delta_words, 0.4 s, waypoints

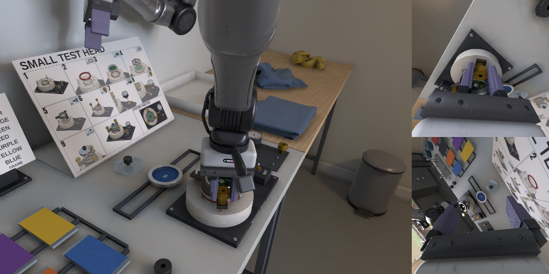R -253 149 731, 4 84 -54, -45 50 74, 94. L 55 364 448, 0 100 0, -100 0 0, 26. Base. Camera 464, 3 49 87, 100 -6 0

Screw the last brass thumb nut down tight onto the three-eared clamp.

R right 0 L right 0 tipaway 0 open 15 B500500500
